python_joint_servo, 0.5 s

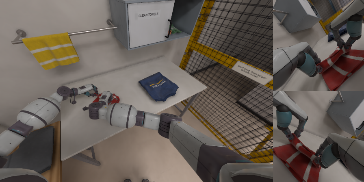R joints 51 1 -81 86 -21 -92 89, 632 237 79, 42 -7 -90, 89 -17 43, 0, tips 22 43 153, 30 63 155, 6 59 154. L joints 27 52 -27 84 105 -36 -60, 700 372 81, 31 -28 -91, -67 61 -42, 0, tips 22 -43 153, 30 -63 155, 8 -61 155. Torso joints 561. Base. Head 0 48. Camera 118 0 759, 67 0 -74, 0 -100 0
right.servo_j([0.884, 0.010, -1.420, 1.498, -0.363, -1.599, 1.550])
right.gripper.move(0.000)
right.move_thumb(0.022, 0.043, 0.153)
right.move_index(0.030, 0.063, 0.155)
right.move_middle(0.006, 0.059, 0.154)
left.servo_j([0.468, 0.911, -0.477, 1.469, 1.830, -0.627, -1.049])
left.gripper.move(0.000)
left.move_thumb(0.022, -0.043, 0.153)
left.move_index(0.030, -0.063, 0.155)
left.move_middle(0.008, -0.061, 0.155)
torso.move(0.561)
base.move(0.000, 0.000, 0.000)
head.move(-0.001, 0.836)

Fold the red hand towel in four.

right.servo_j([0.834, -0.019, -1.475, 1.465, -0.447, -1.614, 1.608])
right.move_thumb(0.025, 0.074, 0.140)
right.move_index(0.028, 0.039, 0.144)
right.move_middle(0.007, 0.050, 0.148)
left.servo_j([0.347, 0.903, -0.392, 1.463, 1.956, -0.620, -1.221])
left.move_thumb(0.025, -0.075, 0.140)
left.move_index(0.028, -0.039, 0.144)
left.move_middle(0.007, -0.049, 0.148)
